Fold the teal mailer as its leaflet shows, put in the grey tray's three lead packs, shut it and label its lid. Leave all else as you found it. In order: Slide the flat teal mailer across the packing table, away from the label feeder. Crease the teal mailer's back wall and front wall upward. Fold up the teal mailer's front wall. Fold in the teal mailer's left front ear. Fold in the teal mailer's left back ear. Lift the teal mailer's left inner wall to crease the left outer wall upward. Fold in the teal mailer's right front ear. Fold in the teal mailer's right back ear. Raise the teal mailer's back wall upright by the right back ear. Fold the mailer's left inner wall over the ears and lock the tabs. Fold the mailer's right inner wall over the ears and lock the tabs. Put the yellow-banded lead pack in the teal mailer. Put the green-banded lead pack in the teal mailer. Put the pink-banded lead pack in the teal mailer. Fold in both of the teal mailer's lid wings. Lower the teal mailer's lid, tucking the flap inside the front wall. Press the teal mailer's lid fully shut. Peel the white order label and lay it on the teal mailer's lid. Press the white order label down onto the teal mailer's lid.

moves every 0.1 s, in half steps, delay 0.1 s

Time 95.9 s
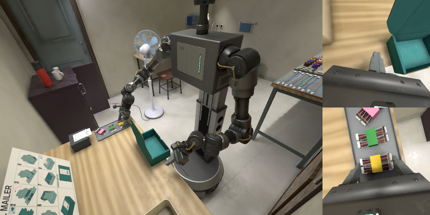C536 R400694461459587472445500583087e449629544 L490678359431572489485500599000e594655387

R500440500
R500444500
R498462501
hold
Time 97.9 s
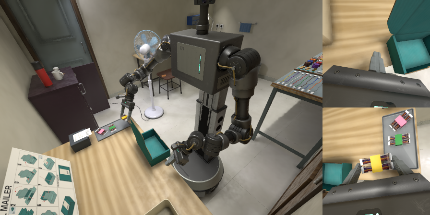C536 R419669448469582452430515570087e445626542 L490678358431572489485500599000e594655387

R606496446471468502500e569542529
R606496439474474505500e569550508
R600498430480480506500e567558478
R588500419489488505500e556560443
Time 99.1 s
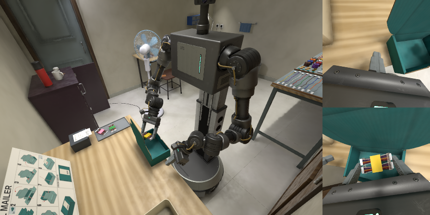C536 R462673403467577445423513563087e467648510 L490678359431572489485500599000e594655387

R489550476524534496500
R488552482522534493500
R483554485520536494500
R484554489514528496500
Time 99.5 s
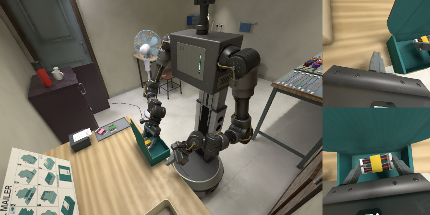C536 R460683398459585466440504580087e465646494 L490678359431572489485500599000e594655386

R490556495508514497500
R497548499
R502534503500500500513
R501518502
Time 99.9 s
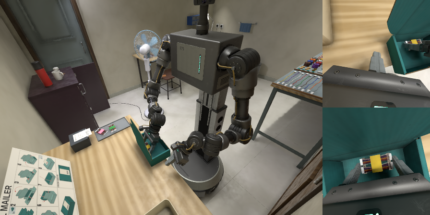C536 R458693397458587474448500585087e467645488 L490678358431572489485500599000e594655386

hold
hold
hold
hold
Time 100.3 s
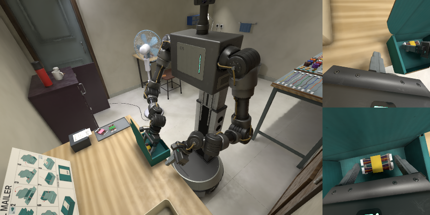C536 R458695397457587474448500586100e466645488 L490678358431572489485500599000e594655386

R509468506495486503500
R518436512488472508500
R521420517485464510500
R517424520484462508500
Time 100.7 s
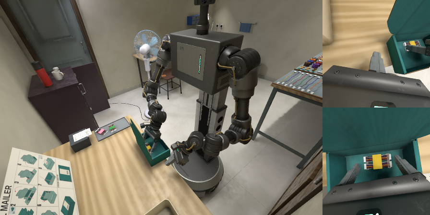C536 R460687399458584465439502579100e464645492 L490678358431572489485500599000e594655386

R509430532483462506500
R497438547484464505500
R481454562486472504500e557532606
R467470571488478500500e592540591
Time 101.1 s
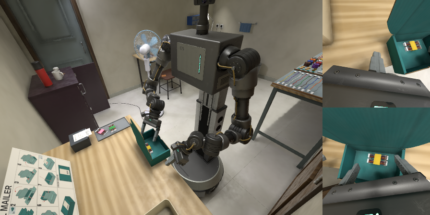C536 R461674405466578447421507561100e462646506 L490679358431572489485500599000e594655386

R455486581490484499500e592534569
R447496594493488497500e545510566
R437504601496492498500e490484580
R427504597500494496500e452464588
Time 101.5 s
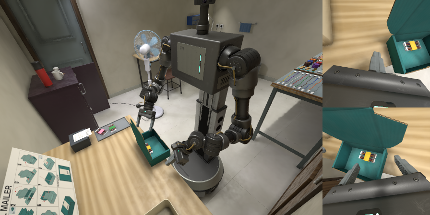C536 R452671422472574439415511552100e477652522 L490678358431572489485500599000e594655387

R416506588501500494500e441456579
R403502570504506495500
R393502552507512496500
R388500537511516495500
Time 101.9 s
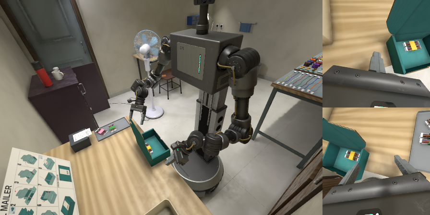C536 R435672438474575440416513552100e467644537 L490678359431572489485500599000e594655387

R385502532514520496500
R382500531515522497500
R382500531515524497500
R384498530516526499500
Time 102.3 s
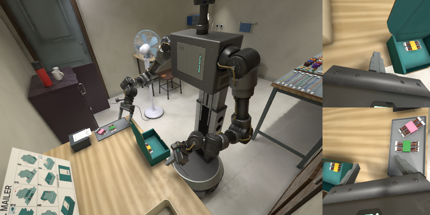C536 R413672444469581450424510564100e454637536 L490678358431572489485500599000e594655387

R384504530516528499500
R387516528516528499500
R404542524514526500500
R439576516511520502500
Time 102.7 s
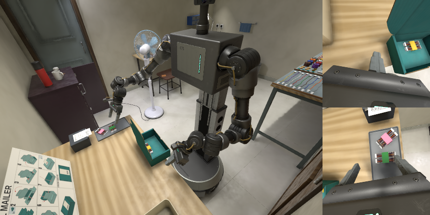C536 R390674450462586465437504578100e444630529 L490678358431572489485500599000e594655387

R475584509508512502500
R494554506504506502500
hold
hold
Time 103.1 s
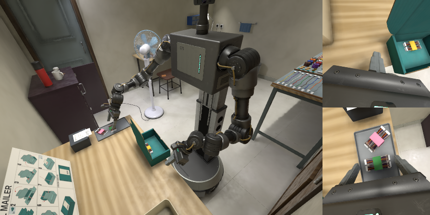C536 R385686451459587472443500582100e445632527 L490678359431572489485500599000e594655387

hold
R499518498
R496534498
R499538498
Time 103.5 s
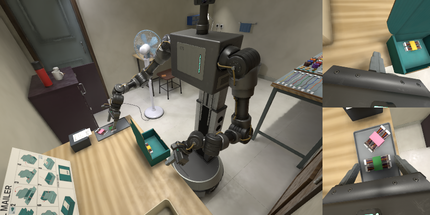C536 R385688451459587472443500582100e446632527 L490678359431572489485500599000e594655387

R500528500
R502522499
R500520500
R500514500
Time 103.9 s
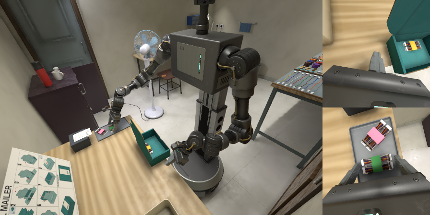C536 R384694451459587472443500582100e447634527 L490678359431572489485500599000e594655387

hold
hold
R502498499500500500484
hold
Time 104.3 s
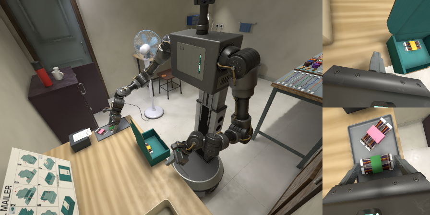C536 R384695451459587472443500582100e447634527 L490678359431572489485500599000e594655387

R500500500
hold
hold
hold
R500500500
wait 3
R500494500
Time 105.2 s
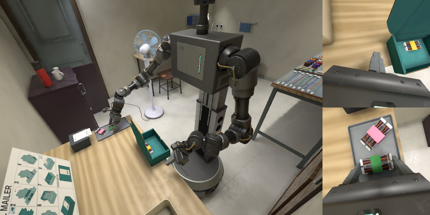C536 R384695451459587472443500582087e447634527 L490678359431572489485500599000e594655387

R500476500
R500454500
R500440500
R500442500
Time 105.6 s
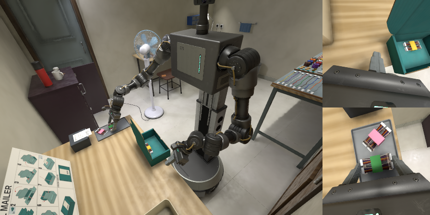C536 R384689451459587472443500582087e447633527 L490678359431572489485500599000e594655387

R498462501
hold
R500498500
hold
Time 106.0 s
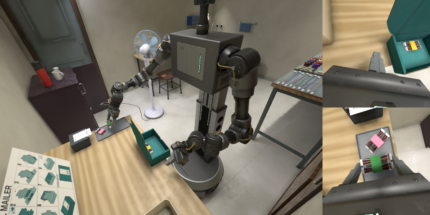C536 R384683451459587472443500582087e445632526 L490678358431572489485500599000e594655387

hold
R525464484497496499500
R551432472494492499500e490494485
R578422466492486498500e481482500
R593444471490480499500e475470528
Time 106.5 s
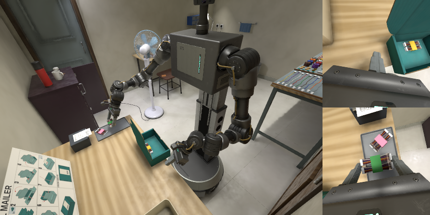C536 R389677448460586469441502581087e445632525 L490678359431572489485500599000e594655387

R609468473487474499500e484472553
R616486477483470499500e510492556
R619496478483470499500e533514550
R619498478482470502500
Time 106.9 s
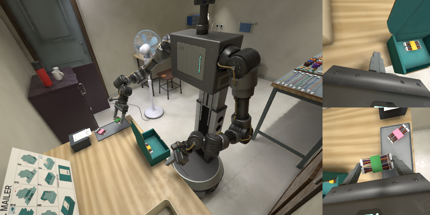C536 R408669443465583456430507571087e443628532 L490678358431572489485500599000e594655387

R618496476483474504500
R617496474486476504500
R616498466489482505500
R609500455492486505500
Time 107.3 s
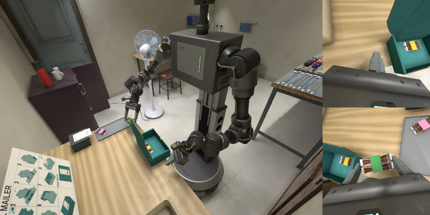C536 R431668439472577443418513556087e452634539 L490678358431572489485500599000e594655387

R601502439
R589502428499500503500
R582504421502504503500
R574506419504508502500e541538416
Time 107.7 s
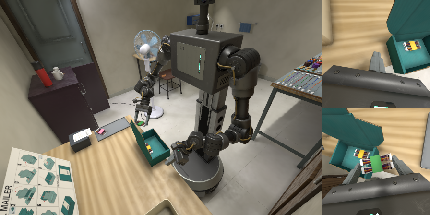C536 R450668428474574438415512551087e462643531 L490678359431572489485500599000e594655387

R567508423507512503500e489506424
R561514429508516502500e443478413
R550526441512522500500e444474403
R537536450513528499500
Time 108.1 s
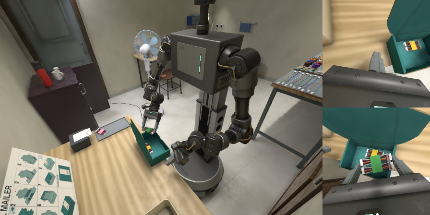C536 R464670413468576444419508558087e463646514 L490678359431572489485500599000e594655387

R524546463516532495500
R512550478515534493500
R504554488516536492500
R496556493515536490500
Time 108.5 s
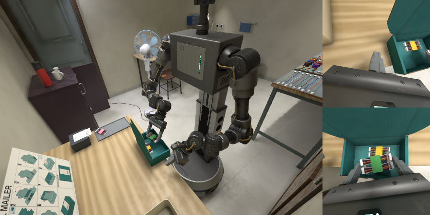C536 R469678405460582459433504574087e463645497 L490678358431572489485500599000e594655387

R495558496512530492500
R497558499507516496500
R500548500
R498536501
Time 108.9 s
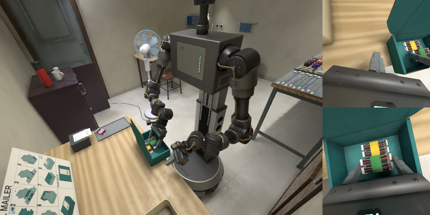C536 R469690404457587474448500586087e467646491 L490678358431572489485500599000e594655387

R498522501500500500513
hold
hold
hold
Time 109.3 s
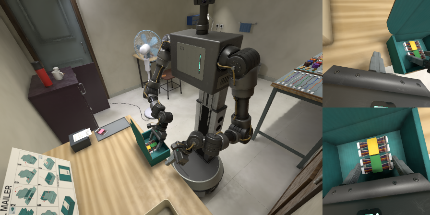C536 R468695404457587474448500586094e465645490 L490678359431572489485500599000e594655387

hold
hold
R505454504494486506500
R508412509489474512500
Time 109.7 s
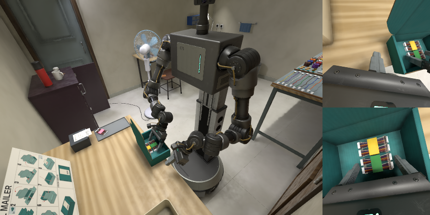C536 R469694404457587474448500585100e465645490 L490678359431572489485500599000e594655387

R498388523486470516500
R482400538489476516500
R457430559492486513500e470490574
R437460579495498508500e474492596
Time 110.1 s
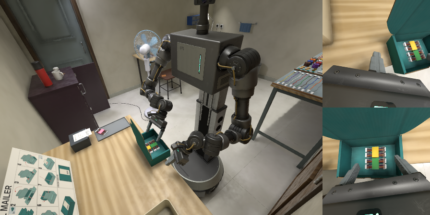C536 R467675409455579459434500575100e459643497 L490678359431572489485500599000e594655387

R423484590498506504500e478490610
R415494593498512501497e484486611
R409500588500518500500e498488604
R404500576502524499500e515496586
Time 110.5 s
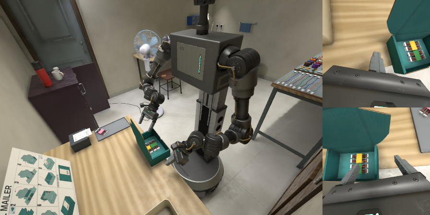C536 R452672426452578460437501577097e455641517 L490678359431572489485500599000e594655386

R402500559501530497497e526506552
R402500540501538497492
R404500521500540496500
R405498511500542496495
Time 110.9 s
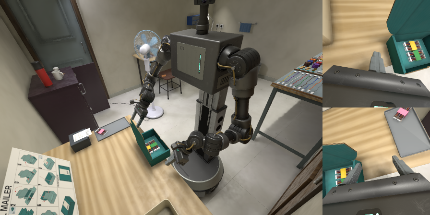C536 R434672437446579471454501589089e460642529 L490678359431572489485500599000e594655387

R404500510501544494500
R400498508501544494494
R396498508501544494500
R391498509501542494494
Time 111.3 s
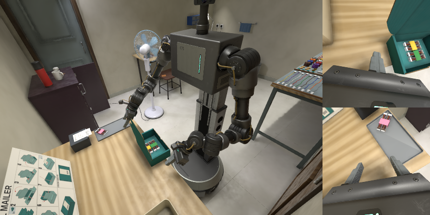C536 R415672439444582487481503598078e462645521 L490678359431572489485500599000e594655387

R382498510501542494500
R382500510500542493494
R379500509500542493500
R381500511500540493494
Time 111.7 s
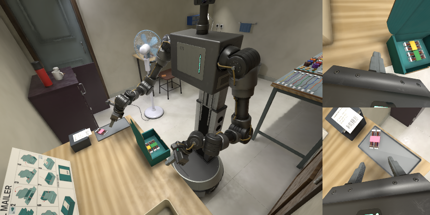C536 R392672441446584504510502599066e456642509 L490678359431572489485500599000e594655387

R381508511501538494500
R388524508501536494500
R418560506501526497500
R456586502
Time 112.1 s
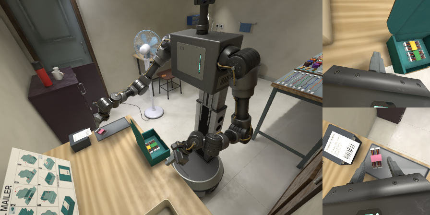C536 R370675443453587517535500594060e446633495 L490678359431572489485500599000e594655387

R485572503500502500500
hold
hold
R502500499500500500500
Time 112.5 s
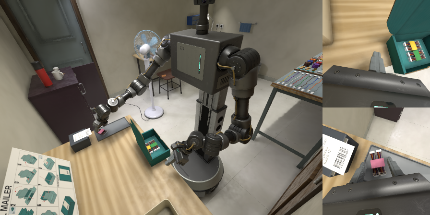C536 R366686443454587518537500593060e444630490 L490678359431572489485500599000e594655387

hold
hold
R498518501
R498534501500502500500
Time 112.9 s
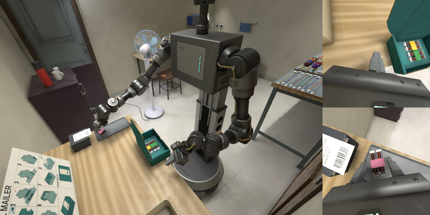C536 R366686443454587519538500593060e444630490 L490678358431572489485500599000e594655387

R498538501
R500528500
R500522500
R500520500
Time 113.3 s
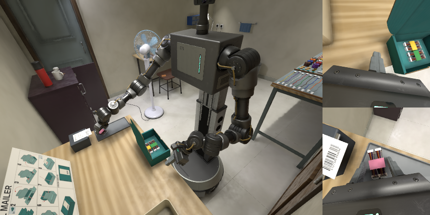C536 R366693443454587519538500592060e444629487 L490678358431572489485500599000e594655387

R500512500
hold
R500500500
R500500500500500500482
hold
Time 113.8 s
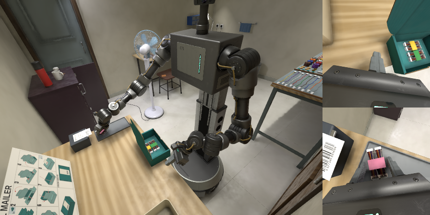C536 R366695443454587519538500592060e445629486 L490678358431572489485500599000e594655387

R500500500
hold
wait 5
R500498500
R500486500
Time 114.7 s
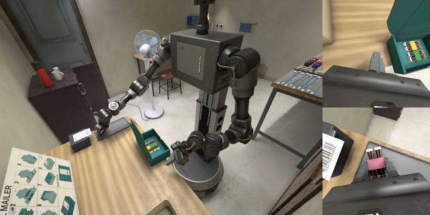C536 R366695443454587519538500592045e445629486 L490678359431572489485500599000e594655387

R500464500
R500446500
R500438500
R501452502
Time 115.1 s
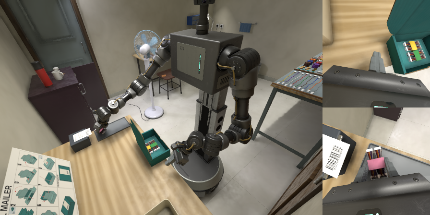C536 R366689443454587519538500592045e444630488 L490678358431572489485500599000e594655387

R499474503
R500494500
hold
hold
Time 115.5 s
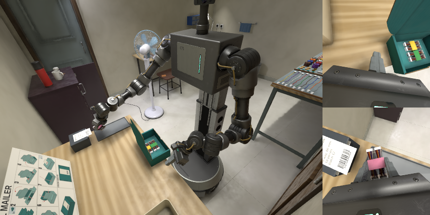C536 R366683444454587519538500592045e444630490 L490678359431572489485500599000e594655387

R526464488
R555430479500498500500
R582422476499486503500
R591442482500474504500
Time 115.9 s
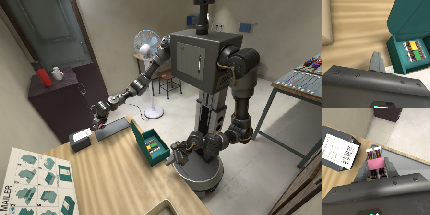C536 R370677441454587519538500593045e445631491 L490678358431572489485500599000e594655387

R593470490500464504500
R587486494499460506500
R583498496499458506500
R580500496499458506500
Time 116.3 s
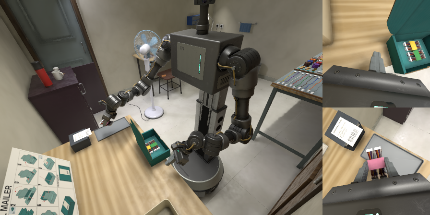C536 R387669439448585508518502598045e451638502 L490678359431572489485500599000e594655387

R582500494500458504500
R583498496499458506500e556534542
R582498497499458506500e559532540
R582500497498458504500e559530540
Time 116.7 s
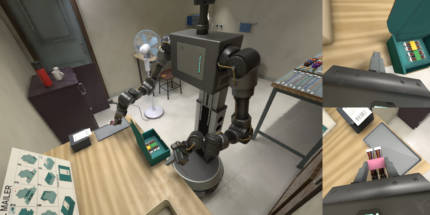C536 R403669438445583492489502599045e460645512 L490678358431572489485500599000e594655387

R580498496499458506500e557524540
R580498496499458506500e559522536
R580498496499458506500e564522532
R583500496500458504500e572524530
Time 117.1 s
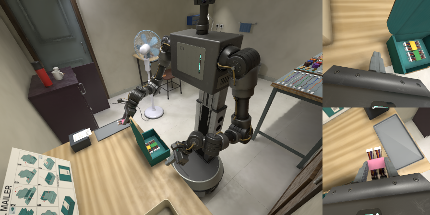C536 R419668437446581476462502592045e471650519 L490678358431572489485500599000e594655387

R582498494499460506500
R584500491499460506500
R589500471498462504500
R594502451498466504500
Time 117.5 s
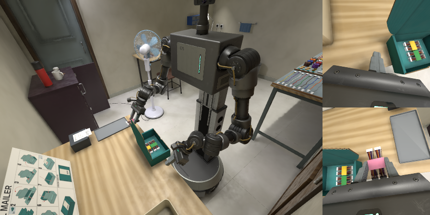C536 R435668436452579461438501578045e485654525 L490678359431572489485500599000e594655386

R586502427499478503500
R572508416
R566512403
R567512397
